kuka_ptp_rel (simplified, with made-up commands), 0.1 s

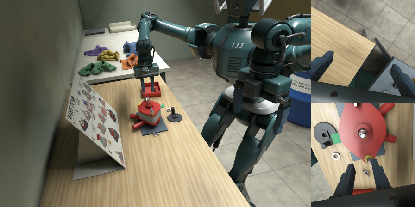R joints 119 45 -115 111 -73 79 -13, 421 -189 150, 0 -1 -100, 96 -28 0, 32. L joints -16 125 26 97 124 -92 21, 405 389 289, 0 0 -100, 0 100 0, 110. Torso joints 351. Base. Camera 850 689 624, -41 -77 -49, -86 50 -8

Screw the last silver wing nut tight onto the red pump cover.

R: PTP_REL {A1 -1.16, A2 3.51, A3 -1.09, A4 2.02, A5 -2.64, A6 -0.61, A7 -7.29}
L: PTP_REL {A1 -0.04, A2 -0.09, A3 -0.06, A4 0.13, A5 -0.09, A6 0.13, A7 0.05}
SET_torso({t1 1.1})
